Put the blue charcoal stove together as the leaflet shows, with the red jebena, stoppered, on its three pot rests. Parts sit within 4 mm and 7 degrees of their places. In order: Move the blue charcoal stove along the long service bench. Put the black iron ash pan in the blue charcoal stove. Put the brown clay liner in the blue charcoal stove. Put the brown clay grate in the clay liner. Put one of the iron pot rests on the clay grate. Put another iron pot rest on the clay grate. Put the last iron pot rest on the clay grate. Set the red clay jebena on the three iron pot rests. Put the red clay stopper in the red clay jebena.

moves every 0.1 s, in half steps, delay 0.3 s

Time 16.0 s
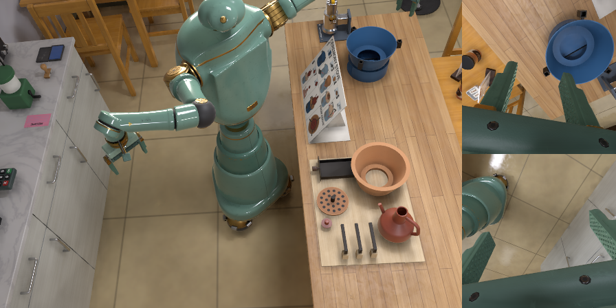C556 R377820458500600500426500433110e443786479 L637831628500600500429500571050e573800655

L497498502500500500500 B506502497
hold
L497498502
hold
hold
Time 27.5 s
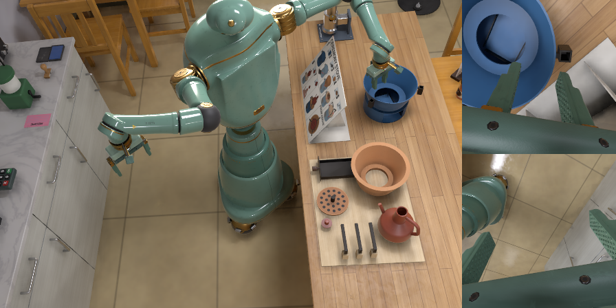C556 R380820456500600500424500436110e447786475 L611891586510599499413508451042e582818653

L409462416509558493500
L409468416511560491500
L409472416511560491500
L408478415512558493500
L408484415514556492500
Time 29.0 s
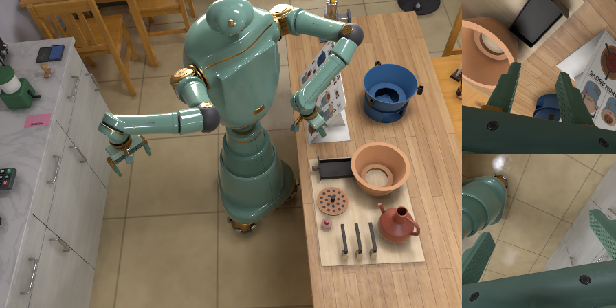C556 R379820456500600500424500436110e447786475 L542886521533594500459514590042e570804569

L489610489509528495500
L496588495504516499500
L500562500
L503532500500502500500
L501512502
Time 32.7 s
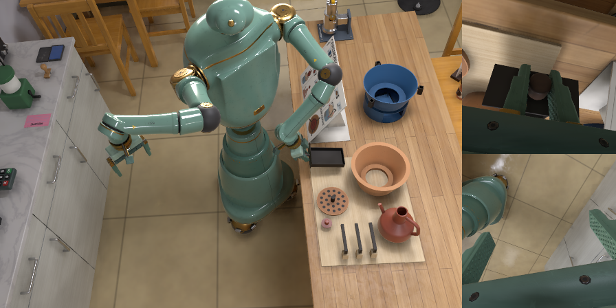C556 R380820456500600500424500436110e447786475 L530931525540592500498501600021e554832554

L497434502
L498452501
L500472500
L500490500
hold
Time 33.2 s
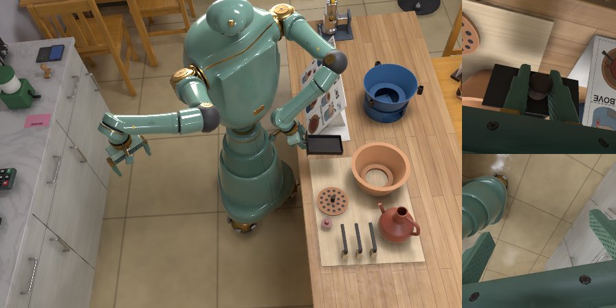C556 R380820456500600500424500436110e447786475 L527911527540592501498500600021e557817555

hold
B501499500
B503498500
L500498500500500497500 B507495500
B511491500
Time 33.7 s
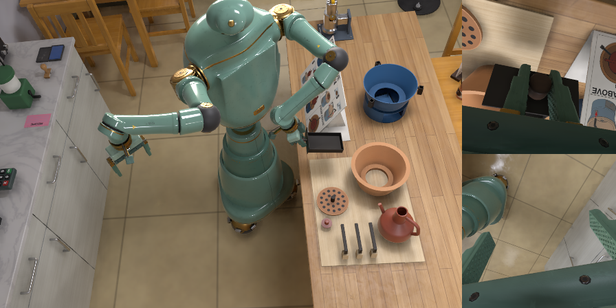C556 R380820456500600500424500436110e447786475 L528908527540592501498500600021e558815556

B514489499
B517486499
B520484499
B522482500
B525480500
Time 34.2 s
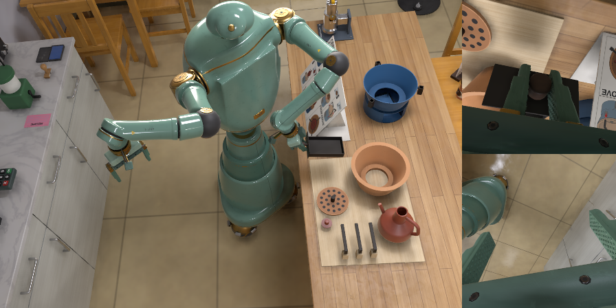C556 R380820450500600500423500436110e447786470 L528908520541591501498500600021e557815550

B527478499
B529476499
B530476499
B531475499
B530475499
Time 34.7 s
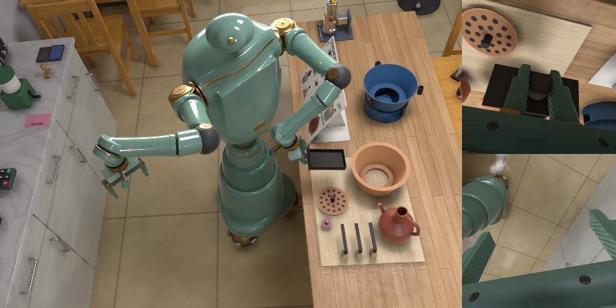C556 R380820434500600500423500436110e447786454 L528908504541591501498500600021e558815534

B530476499
B529476499
L498498501499500498500 B528477499
B527479500
B525480500
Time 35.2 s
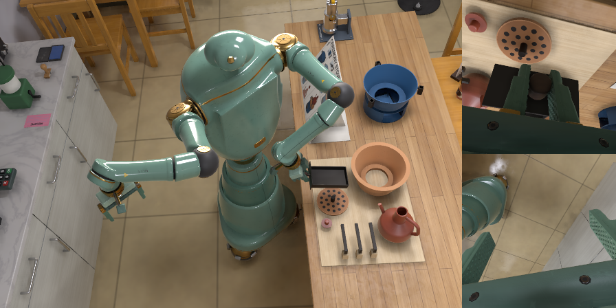C556 R379820413500600500423500436110e447786434 L528908483541591501498500600021e558815513

B522482499
B519485499
L500496503 B516487500
B513489500
B510492500
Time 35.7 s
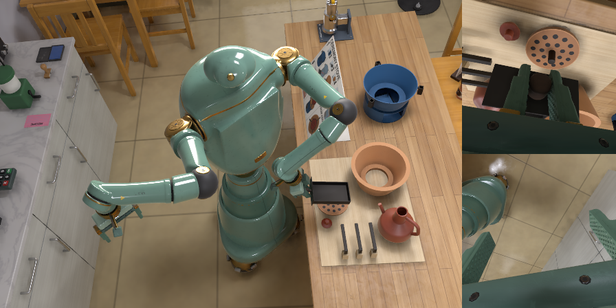C556 R379820396500600500423500436110e447786417 L528908466541591500499500600021e558815496

B506495500
hold
hold
hold
hold
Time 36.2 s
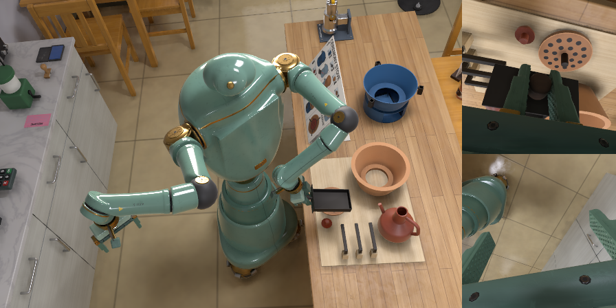C556 R379821389500600501423500436110e447786409 L528908459541591500498500600021e558815488

hold
hold
hold
hold
hold
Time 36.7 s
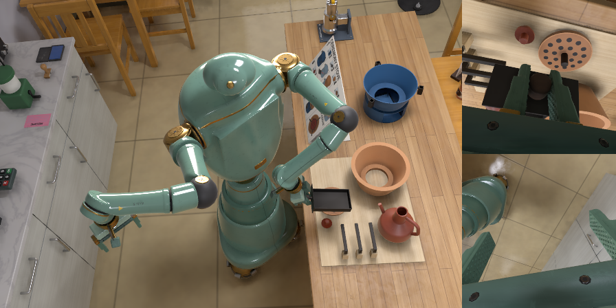C556 R379820390500600500423500436110e447786408 L528908459541591500498500600021e558815487

R500504500
R500510500e500512497 L498496501e503500500
R498516501e500520497 Le503502500
R498518501e500522497 Le504504499
R500522500e502524496 Le504502499
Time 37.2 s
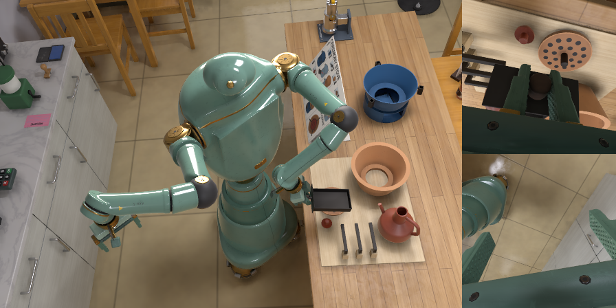C556 R379821390500600500423500436110e447786408 L528908460541591500498501600021e558815487

R501526502e501528494 Le504504499
R500530503e502534493 L500496500e506506501
R498534501e502536493 L500496500e507508502
R500538500e502538493 Le506506501
R498540501e501542492 Le506508501
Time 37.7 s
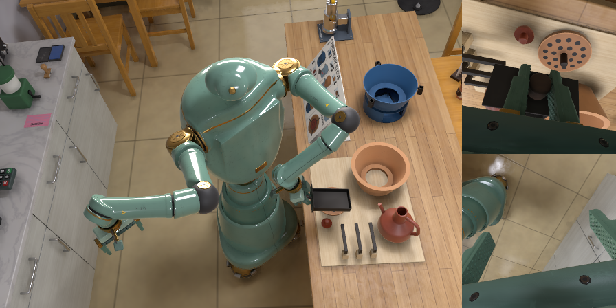C556 R380827390500600500423500436110e447792407 L528908460541591500498501600021e559816488

R498542501e501544492 Le506510501
R498544501e503544490 Le507512502
R501544502e504544489 Le508512501
R501542502e504542489 Le506508501
R498538501e503538490 L498498501e504508502
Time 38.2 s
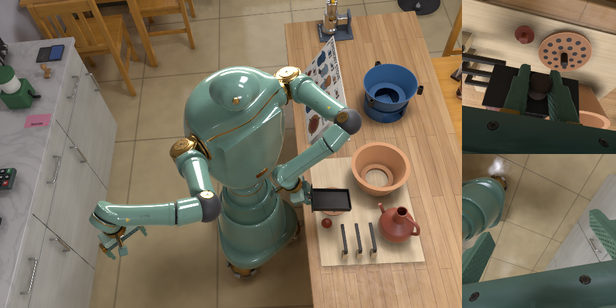C556 R380838390500600500423500436110e448803405 L528908460540591500498501600021e561819488

R498536501e501536492 Le504510502
R498538501e503540490 Le504512502
R500540500e503540490 Le506514501
R500540503e503540490 Le507514502
R500538503e503540490 Le507514502
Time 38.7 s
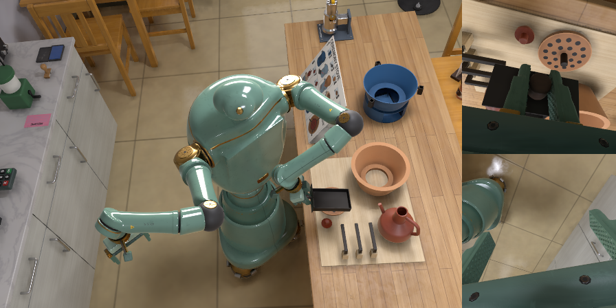C556 R380849390500600500423500436110e448814402 L528907460541591500498500600021e563823488

R498534501e501538492 Le507516502
R498530501e501534492 L500500500e507514502
R498526501e501528492 Le504512502
R498524501
R498520501e502518493 Le500506500
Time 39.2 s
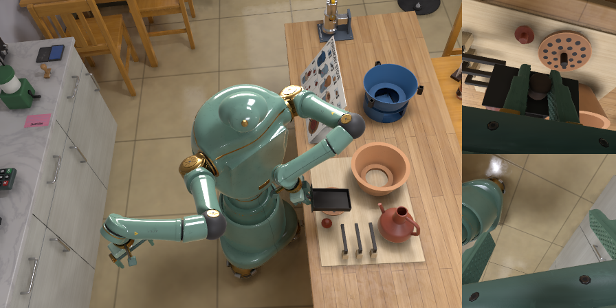C556 R380859390500600500423500436110e449824400 L528907460540591500499500600021e565827489

R500516503e503518495
R500512503
hold
hold
hold
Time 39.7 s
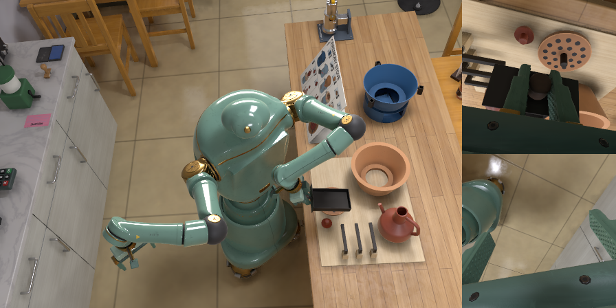C556 R380864390500600500423500436110e449830398 L528908460541591500498500600021e566830489

hold
L502500503
L513496513
L530494525499498498500
L549490540498492501500
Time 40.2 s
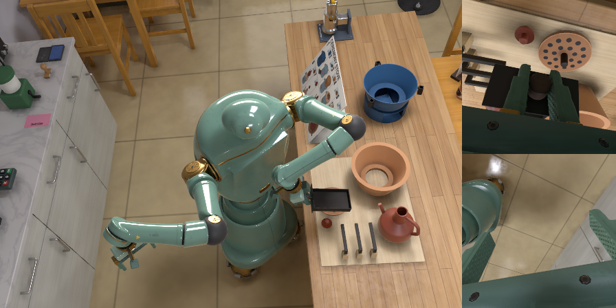C556 R379865390500600500423500436110e449831398 L528908459541591500498500600021e566830489

L566488552498484504500
L578486564499474506500
L584484572498464507500
L586484575499458508500
L588484576501456507500
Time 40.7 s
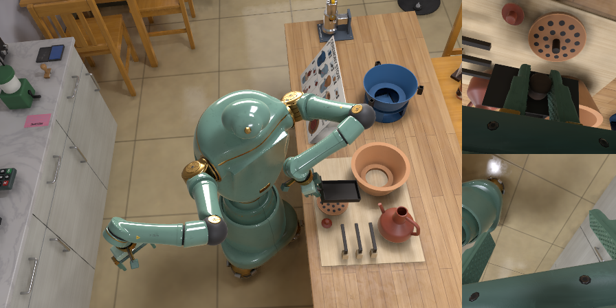C556 R379865390500600500423500436110e449831398 L540906468538593502491502600021e576829500

L588484576502456506500
L586482575502458506500
L588482573504456505500
L587484572504456502500
L588484573506456501500
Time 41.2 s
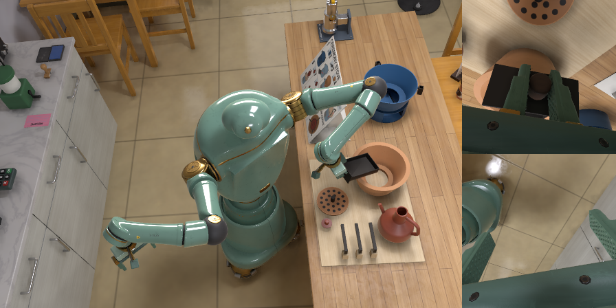C556 R379865390500600500423501436110e449831398 L563902488527595514455500589021e591831533

L588482573506456501500e495542591
L588482573508456501500e495548578
L588482571508456501500e491538560
L590482569510456500500e490526546
L591484568510456497500e492520529
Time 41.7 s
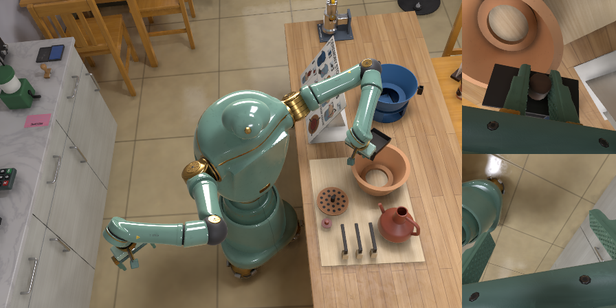C556 R379865390500600500423501436110e449831398 L586898507516596525424496565021e592840562

L595486566512456496500
L597490559513458495500
L602494552516458495500
L606498544518458494500
L604508523517460492500
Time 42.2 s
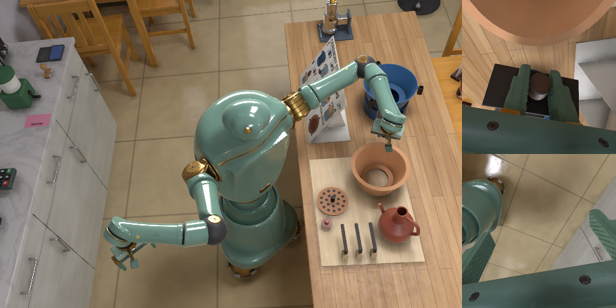C556 R379865390500600500423500436110e449831398 L610895524503593536405492530021e590848575

L603520505517462489500
L592534491517466489500
L581548487515468490500
L556562500514476492500
L534566517509484493500
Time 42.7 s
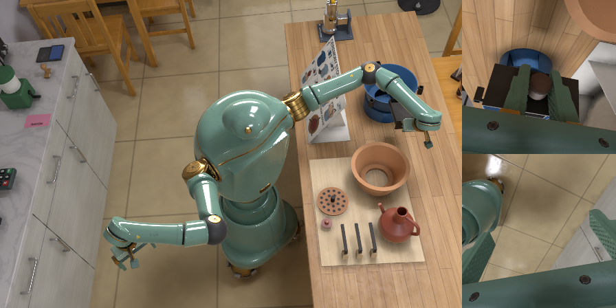C556 R379865390500600500423500436110e449831398 L637898531492588547400495492021e593844563

L515556526506492495500
L503540523503496498500
L497520512
L498504504
hold
